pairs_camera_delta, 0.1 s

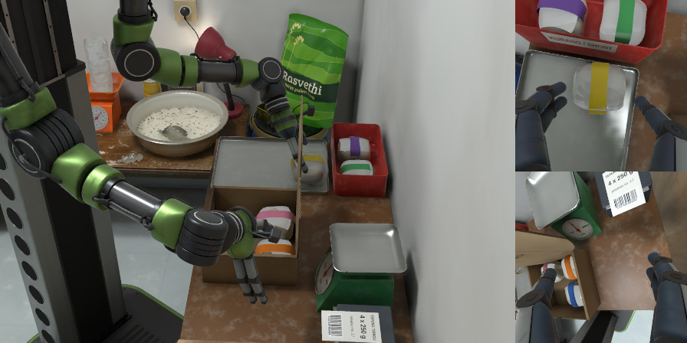R 14 177 1291, 41 56 72, -21 83 -53, 126, tips 0 -75 146, 12 74 147, -12 74 147. L 118 -46 1768, 42 71 56, 3 61 -79, 98, tips 0 58 145, 12 -57 146, -12 -57 147. Base. Camera 1098, 0 -80 -60

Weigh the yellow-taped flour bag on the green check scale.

R: position x=+1 y=+0 z=+0 index index_x=+0 index_y=+0 index_z=+0 middle middle_x=+0 middle_y=+0 middle_z=+0 | L: position x=+15 y=+21 z=+19 grip=+2 thumb thumb_x=+0 thumb_y=+1 thumb_z=+0 index index_x=+0 index_y=-1 index_z=+0 middle middle_x=+0 middle_y=-1 middle_z=+0 | base forward=+0 left=+0 turn_left=+0.0
